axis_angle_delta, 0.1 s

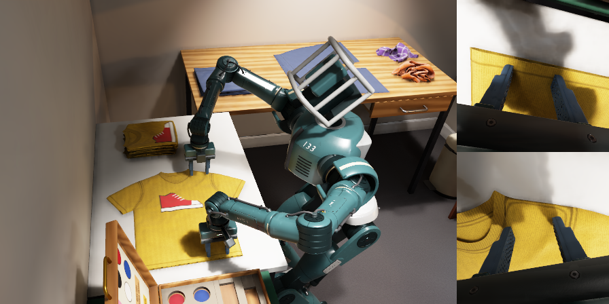R 440 -168 29, 2 1 -100, -100 4 -2, 50. L 456 211 20, -1 2 -100, 100 -4 -1, 50. Base. Camera 670 1024 1100, -22 -75 -63, -97 25 4

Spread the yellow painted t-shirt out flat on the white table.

right position: 0.0 0.0 -0.2; rotation: 0.31 -0.55 0.77 0.1
left position: 0.0 0.0 -0.2
base: 0.0 0.0 0.0
